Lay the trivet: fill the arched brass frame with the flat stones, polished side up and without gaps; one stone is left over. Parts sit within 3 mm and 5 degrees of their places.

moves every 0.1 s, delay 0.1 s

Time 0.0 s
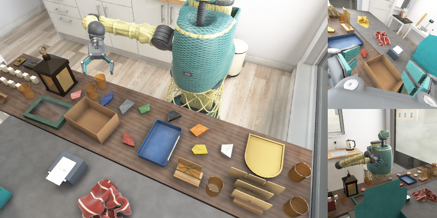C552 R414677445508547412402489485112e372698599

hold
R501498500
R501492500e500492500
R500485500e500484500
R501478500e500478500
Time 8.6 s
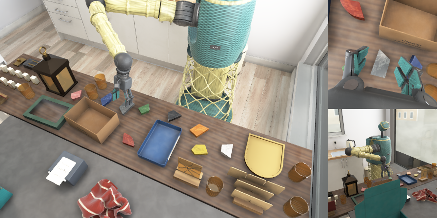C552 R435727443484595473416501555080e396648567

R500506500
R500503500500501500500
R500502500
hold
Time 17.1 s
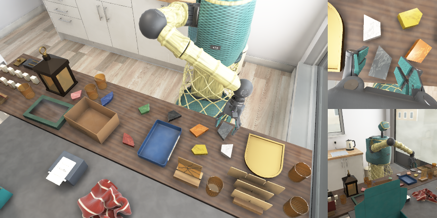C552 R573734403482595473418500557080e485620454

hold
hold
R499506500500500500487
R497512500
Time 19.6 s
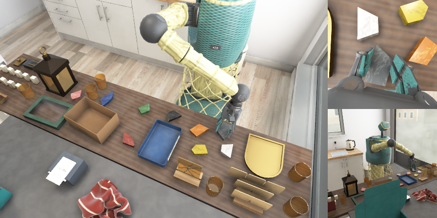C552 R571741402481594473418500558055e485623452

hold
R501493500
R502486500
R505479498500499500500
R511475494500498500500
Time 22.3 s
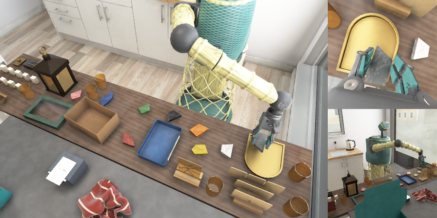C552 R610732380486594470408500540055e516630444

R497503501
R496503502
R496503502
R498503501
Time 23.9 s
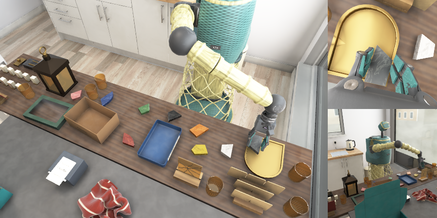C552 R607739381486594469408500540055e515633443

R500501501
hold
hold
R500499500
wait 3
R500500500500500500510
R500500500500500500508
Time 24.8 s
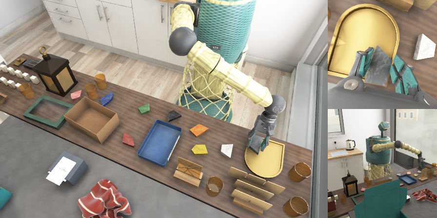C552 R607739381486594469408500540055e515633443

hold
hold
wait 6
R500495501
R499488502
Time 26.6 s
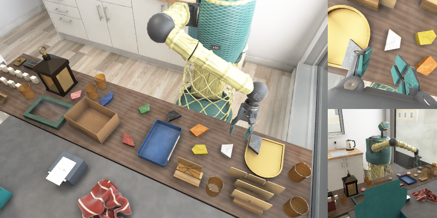C552 R583726392488596474409500542063e489621452

R443491525498501495500
R444492525498501495500e437497538
R444493525497501496500e439501541
R444494525497501496500
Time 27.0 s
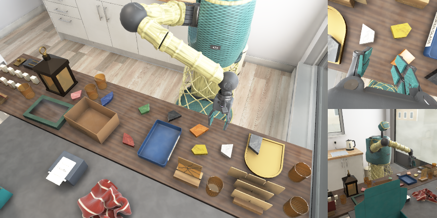C552 R558722402495596472410508543063e461618466

R445495525498502497500
R444495525498502499500
R444496525499502500500
R444497525500502501500
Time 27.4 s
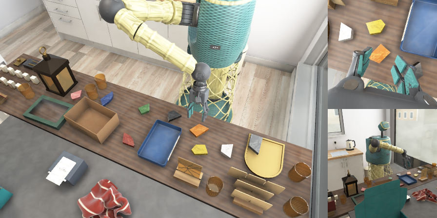C552 R532719413499595467412515544063e436619487

R444497525500502502500e461509552
R443498525501502503500e465511552
R442499525502503504500e470511551
R443500525502503505500e474511550
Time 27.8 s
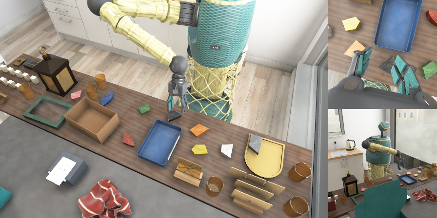C552 R507718424497594467413513547063e418622510

R443501525503503506500e477513549
R443501525504503506500
R443502525507503504500
R443503525510503503500
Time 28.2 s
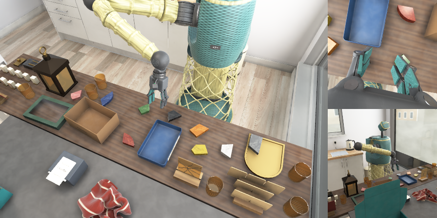C552 R481719434489595471414506551063e406629533

R443504525513503501500
R444505525515503499500
R448505523517503496500e492518526
R454504521518502493500
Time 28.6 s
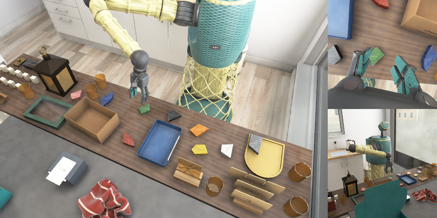C552 R456720445488599488416496554063e400637552

R466503515515502493500
R478502510512501494500
R484501507509501495500
R483501507506501496500
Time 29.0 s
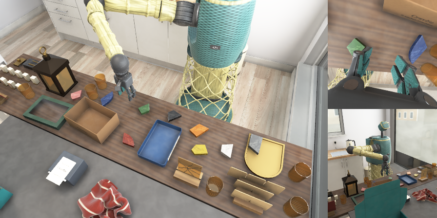C552 R440722453499599510417494555063e398642557

R474503512506501496500
R465505516507502494500
R459506518507502493500
R458507519506502493500
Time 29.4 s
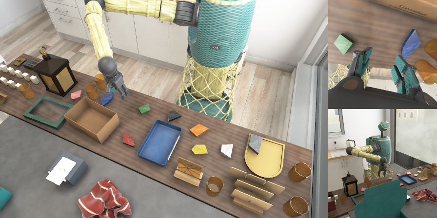C552 R429724458507598520417495556063e397646562

R463507517504501494500
R470508514502501496500
R480509509501501498500
R489511505501501499500
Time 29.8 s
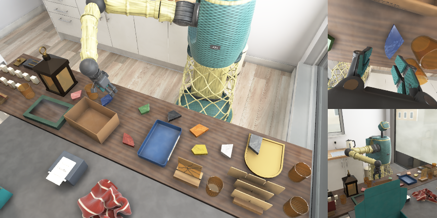C552 R412727465517595525418499558063e396652569

R495510502
R499507501500500500500
R500503501
R500501501
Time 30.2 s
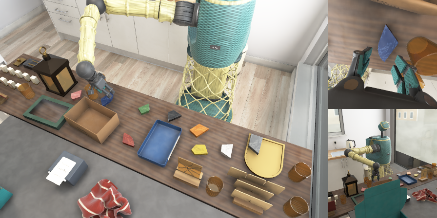C552 R408732466519595526419500558063e396653569

R500501500
hold
hold
hold
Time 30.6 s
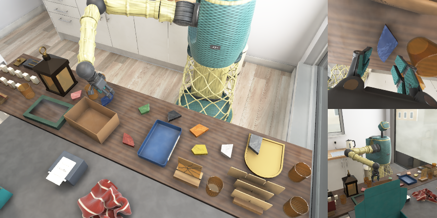C552 R408732466519595526419500558063e396654570

hold
hold
R501499500
R502498500
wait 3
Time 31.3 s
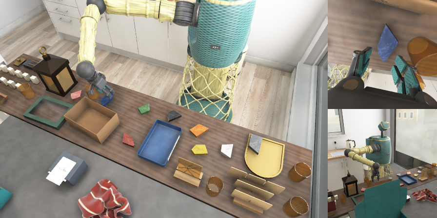C552 R408732466519595526419500558063e396654570

R501505500500500500496
R501510502
R501513504
R502515504
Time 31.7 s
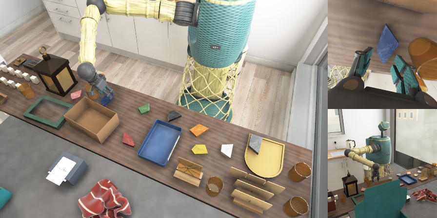C552 R409735467519595526419500558059e396654570

R502513503
R501509501
R501506500
R501503500
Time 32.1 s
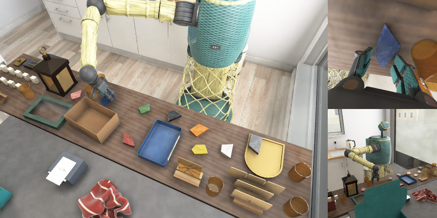C552 R409740468519595526419500558059e395655570

R501501500
R500500500500500500460
R500500500500500500460
R501499500500500500460
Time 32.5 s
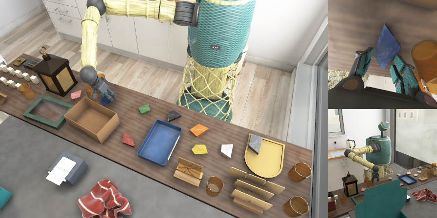C552 R409741468519595526419500558050e395655569

R501499500500500500490
R501499500500500500490
R501499500500500500490
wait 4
R501493500
R502486499500499500500
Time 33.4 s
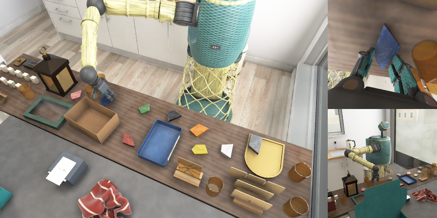C552 R409741468519595526419500558049e395655569

R506478497500497501500
R512474493500494501500
R523478487500488500500e501489484
R533485481500483500500
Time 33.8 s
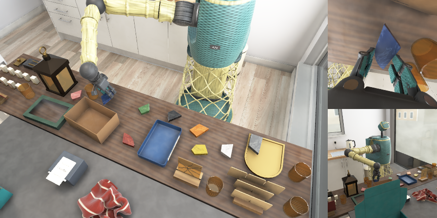C552 R412732466517595527415500552049e396653569

R543489476500478500500
R550488472500475500500
R553487470500473500500
R553488470500473500500
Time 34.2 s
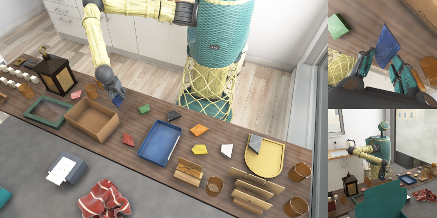C552 R432727455506595531402500520049e398643552

R552490470500473500500
R550492471500473499500e517483451
R549493471500473499500e519487451
R549494470499473499500e523485451
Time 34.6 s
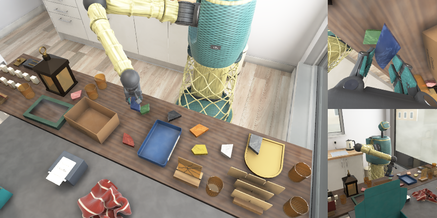C552 R455723442492594532403500477049e406632529

R552493469499473499500e527484450
R554492469500472500500e528487451
R552494469500472500500e531489452
R550496469500473499500
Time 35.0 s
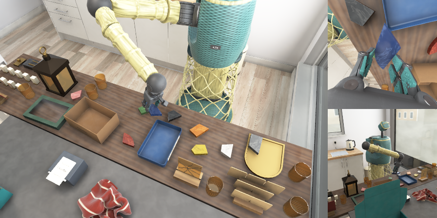C552 R479720429480594526421500439049e419625506

R551496469499473499500
R553496469499472500500
R553497469499472500500
R552499469500473499500
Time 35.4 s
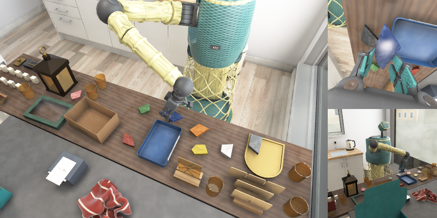C552 R502720416471594516454500411049e435621487

R551499469500473499500e535503465
R551500469499472500500
R552500468499472500500
R552501468499472499500
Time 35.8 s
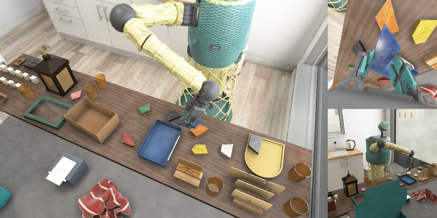C552 R526720403467594503495501400049e452622471

R552502468499472499500
R552502468499472499500
R551504468499473500500
R552504468499472500500e535513478
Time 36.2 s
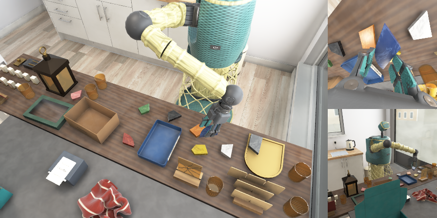C552 R550721390470595489537501407049e470624459

R552505468499472499500
R551506468499472499500
R551506468499473500500
R551507469499473500500
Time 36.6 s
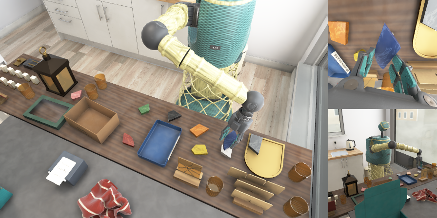C552 R573724376477595478572501430049e487630450

R547506471499475499500
R540506474499478499500
R530507479499482499500
R522509485499487499500
